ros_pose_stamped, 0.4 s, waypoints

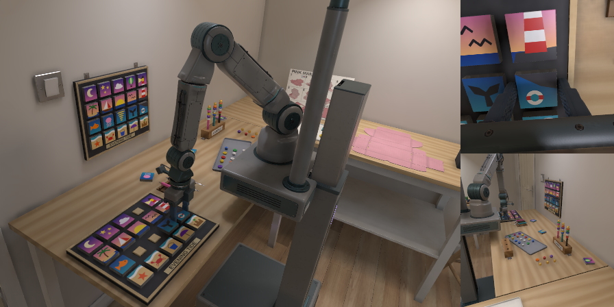R 249 337 825, 0 0 -100, 2 -100 0, 55. Base. Camera -259 1006 1536, 40 -78 -48, -86 -50 9
pose: {position: {x: 0.2488, y: 0.3372, z: 0.8247}, orientation: {x: -1.000, y: -0.010, z: 0.002, w: 0.001}}
gripper: {position: 0.0554}
base: {forward: 0.0000, left: 0.0000, turn_left: 0.000}

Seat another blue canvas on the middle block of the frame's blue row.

pose: {position: {x: 0.2583, y: 0.3218, z: 0.8813}, orientation: {x: -1.000, y: -0.015, z: 0.002, w: 0.001}}
gripper: {position: 0.0704}
